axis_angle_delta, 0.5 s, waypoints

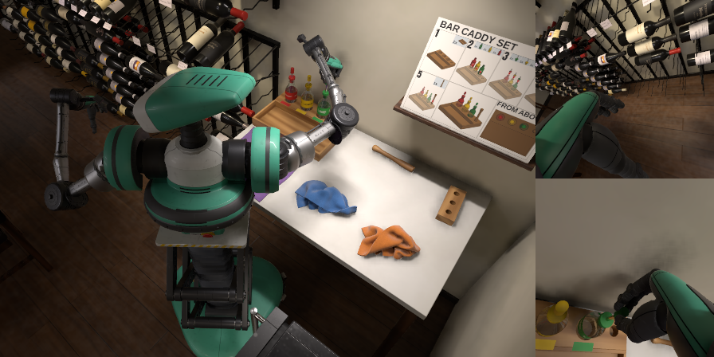R 621 -434 232, 1 2 -100, 56 -83 -1, 6, tips 14 36 123, 24 55 126, 6 60 125, -11 43 55, -22 42 51. L 384 456 202, 0 0 -100, -100 0 0, 96, tips 15 12 123, 21 -106 124, 4 -106 125, -13 -107 122, -28 -104 102. Base. Camera -704 -238 1169, 64 3 -77, 3 -100 -1

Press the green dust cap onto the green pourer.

right position: 0.0 0.0 -0.6; rotation: 0.33 0.49 0.81 0.2; gripper: 0.0; thumb: 0.2 1.1 -0.4; index: -0.2 -0.7 -0.3; middle: 0.0 -0.8 -0.4; ring: 0.0 0.0 0.0; little: 0.1 0.0 0.1
left position: 0.0 0.0 0.0
base: 0.0 0.0 0.0
